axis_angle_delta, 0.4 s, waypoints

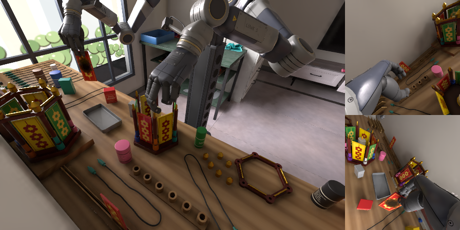R 528 -245 1053, 0 0 -100, 70 71 0, 0, tips 15 39 123, 24 51 125, 6 51 125, -10 43 56, -22 42 51. L 545 271 1059, 9 0 -100, -100 0 -9, 34, tips 15 -22 124, 24 -71 125, 6 -71 126, -10 -40 66, -21 -39 60. Base. Camera 789 515 1307, -58 -50 -64, -68 74 4

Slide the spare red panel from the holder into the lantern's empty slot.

right position: 0.1 0.0 0.0; thumb: 0.9 5.1 -4.0; index: -1.0 -3.1 -2.0; middle: -0.3 -2.7 -2.1; ring: 0.0 0.0 0.0; little: 0.1 -0.1 0.1
left position: 14.7 3.8 -0.1; rotation: 0.01 -0.03 1.00 5.6; gripper: 3.4; thumb: 0.0 0.0 0.0; index: 0.0 -0.1 0.0; middle: 0.0 0.0 0.0; ring: 0.0 0.0 0.0; little: 0.0 0.0 0.0
base: 0.0 0.0 0.0
